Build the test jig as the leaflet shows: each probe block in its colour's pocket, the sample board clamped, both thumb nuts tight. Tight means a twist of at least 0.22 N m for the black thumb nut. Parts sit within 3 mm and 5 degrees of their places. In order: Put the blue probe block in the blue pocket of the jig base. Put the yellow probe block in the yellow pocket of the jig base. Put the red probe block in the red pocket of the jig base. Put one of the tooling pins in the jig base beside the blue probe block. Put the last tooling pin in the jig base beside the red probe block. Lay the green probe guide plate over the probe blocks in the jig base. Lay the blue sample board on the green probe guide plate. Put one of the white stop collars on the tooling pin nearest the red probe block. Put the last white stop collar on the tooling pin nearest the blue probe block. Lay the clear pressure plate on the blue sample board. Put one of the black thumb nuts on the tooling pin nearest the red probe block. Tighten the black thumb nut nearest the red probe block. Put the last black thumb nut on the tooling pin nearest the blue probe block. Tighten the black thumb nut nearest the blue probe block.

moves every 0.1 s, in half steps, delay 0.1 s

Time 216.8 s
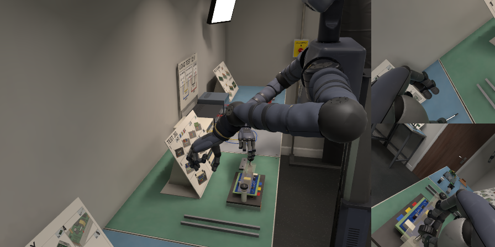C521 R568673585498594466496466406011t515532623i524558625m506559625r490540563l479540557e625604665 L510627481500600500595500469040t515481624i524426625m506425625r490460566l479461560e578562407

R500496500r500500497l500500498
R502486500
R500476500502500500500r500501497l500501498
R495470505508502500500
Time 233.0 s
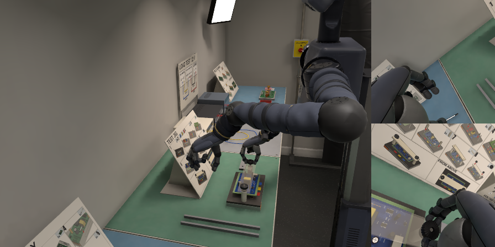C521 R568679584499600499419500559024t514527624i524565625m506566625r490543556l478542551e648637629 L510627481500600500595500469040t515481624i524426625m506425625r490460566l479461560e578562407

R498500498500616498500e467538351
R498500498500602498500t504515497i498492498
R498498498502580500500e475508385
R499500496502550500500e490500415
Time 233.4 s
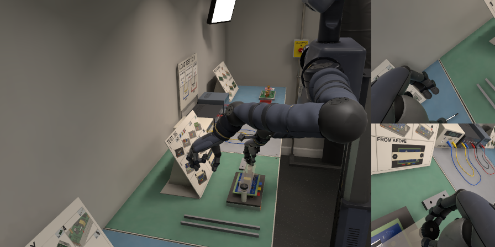C521 R567679584499600500484500599024t514527624i523565626m506566625r490543556l478542551e643645600 L510627481500600500595500469040t515481624i524426625m506425625r490460566l479461560e578562407

R499500496500522500500
hold
R498500498
Rt503512497
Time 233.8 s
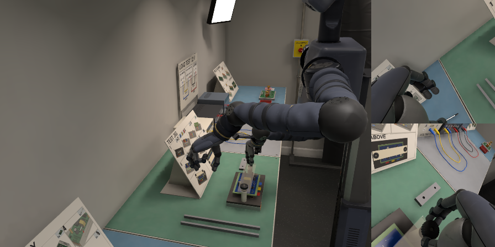C521 R567679584499600501499499600024t515527624i523566626m506567625r490543556l478542551e641645589 L510627481500600500595500469040t515481624i524426625m506425625r490460566l479461560e578562407

Rt502506499i500496499m500497499
R498500498500498500500t500499500i500501500m500501500
R498500498500490500500t500498500i500502500m500502500
R498500498498482500500t500497500i499503500m500503500
R500500500498464500500t500496500i500503500m500503500
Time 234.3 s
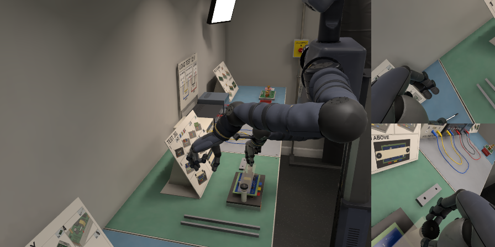C521 R567679584499600501495499600028t515525625i523568626m506569626r490543556l478542551e642645590 L510627481500600500595500469040t515481624i524426625m506425625r490460566l479461560e578562407

R500498500500440500500t500496500i500505500m500504500r500499502l500499501
R502498500500416500500i501503500r500500504l501498505
R504498503500398500500m500501500r500499503l500499504e532476630
R504498503500388500500r500498506l500499503
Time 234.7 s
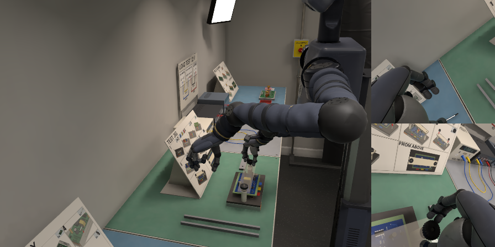C521 R567679583500600500447500585036t515521625i523573626m506573626r490542559l478540554e647644603 L510627480500600500595500469040t515481624i524426625m506425625r490460566l479461560e578562407

R502498502498386500500r500498505l500500502e509446654
R500498500498386500500r500499505
R500496502498388500500r500500502l501500502
R502496502498388500500r500500502e458410633
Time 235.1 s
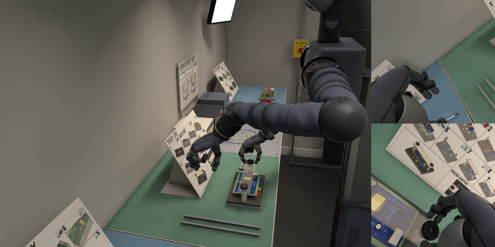C521 R568679583500600501401500517036t515521625i524573626m506573626r490540565l478540557e649634634 L510627481500600500595500469040t515481624i524426625m506425625r490460566l479461560e578562407

R502498502498386500500r500500501l500500502
R500498502498392500500l500500502
R497496504498400500500
R497496504498406500500
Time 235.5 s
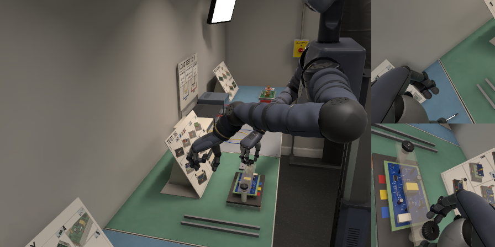C521 R568678584500600501420501440036t515521625i524573626m506573626r490540566l478540559e638616658 L510627481500600500595500469040t515481624i524426625m506425625r490460566l479461560e578562407

R495498503498412500500l501499500
R496498501498416500500
R496498501498416498500
R496498501498412498500
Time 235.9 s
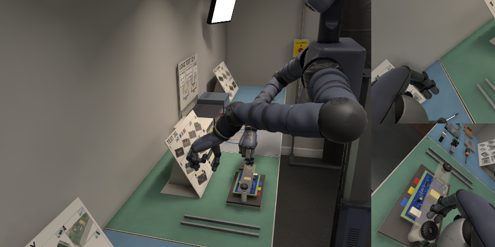C521 R568678584500600501480501402036t515521625i524573626m506573626r490540566l479539559e617601665 L510627481500600500595500469040t515481624i524426625m506425625r490460566l479461560e578562407

R498498502498408498500e421490477
R498500500500398498500
R496500499500390500500
R496498497500386500500
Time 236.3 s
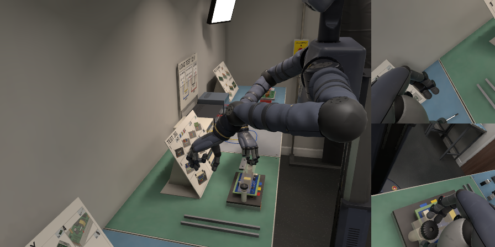C521 R568678584499600500551501414036t515521625i524573626m506573626r490540566l479539559e600601658 L510627481500600500595500469040t515481624i524426625m506425625r490460566l479461560e578562407

R496498497500386498500e406498437
R496498497502386498500
R498498500502386498500
R498498500502386500500e426484431
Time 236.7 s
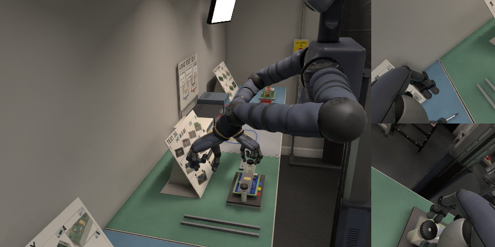C521 R567678584499600500595501470036t515521625i524573626m506573626r490540566l479539559e586601649 L510627481500600500595500469040t515481624i524426625m506425625r490460566l479461560e578562407

R498498500502386500500e428472431
R498498500502386500500
R498500498502390500500
R498500498502408500500
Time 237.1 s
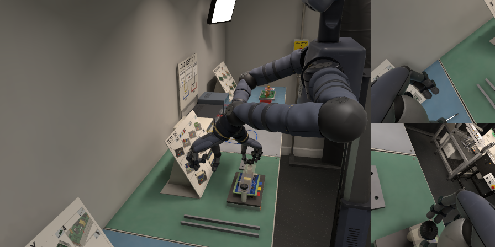C521 R567678584500600499586501551036t515521625i524573626m506573626r490540566l479539559e573597635 L510627481500600500595500469040t515481624i524426625m506425625r490460566l479461560e578562407

R498500500502434500500
R498502500502464500500
R500504500
hold
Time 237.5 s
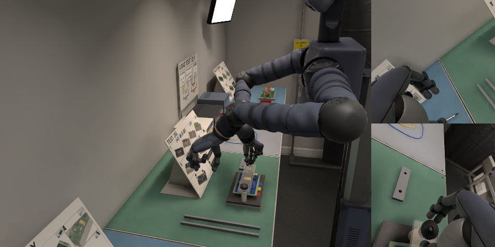C521 R567679584500600500558500582036t515521625i524573626m506573626r490540566l479539559e568594629 L510627481500600500595500469040t515481624i524426625m506425625r490460566l479461560e578562407

R500502500
hold
hold
Rt500506500i500492500m501494500
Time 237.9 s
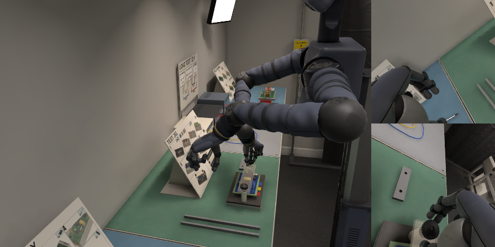C521 R567679584500600500558500581036t515521625i524573626m506573626r490540566l479539559e568595628 L510627481500600500595500469040t515481624i524426625m506425625r490460566l479461560e578562407

hold
Ri500492500m500494500
Rt500505500i500498499m500499499
Rt501503500i499495499m500497499
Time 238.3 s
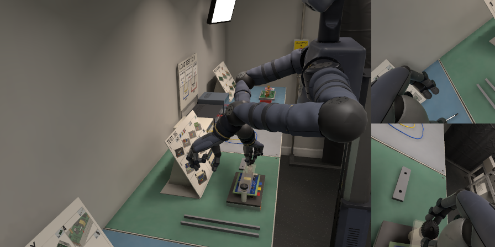C521 R567679584500600500558500581026t515526625i524566627m506569626r490540566l479539559e568595628 L510627481500600500595500469040t515481624i524426625m506425625r490460566l479461560e578562407

Rt501508498i499493498m500495498r500500498l500501499
Rt501513496i499490497m500492497r500500497l501500497
Rt501514496i499490497m499491497r500500497l501500497
R500500500500508500500r500500497l501500497
R500498500500534500500r500500497e506502511
R500500500500564500500r500500497l500500498
